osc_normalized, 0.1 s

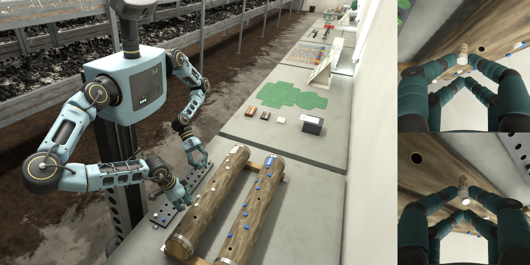R 392 -176 160, 29 35 -89, -71 71 5, 10, tips 19 -14 130, 19 12 131, -19 6 130, -19 -6 130. L 340 55 146, 73 -35 -59, 62 71 34, 10, tips 18 11 130, 19 -15 130, -19 -4 130, -19 7 131. Base. Camera 720 -733 898, -38 74 -55, 88 47 3

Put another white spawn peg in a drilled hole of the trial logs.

[0.099, -0.012, 0.002, 0.000, 0.013, 0.001, 1.00, 0.000, 0.000, 0.000, 0.000, 0.000, 0.000, 0.000, 0.000, 0.000, 0.000, 0.000, 0.000, 0.061, 0.001, 0.000, 0.013, -0.074, 0.000, 1.00, 0.000, 0.000, 0.000, 0.000, 0.000, 0.000, 0.000, 0.000, 0.000, 0.000, 0.000, 0.000, 0.000, 0.000, 0.000]
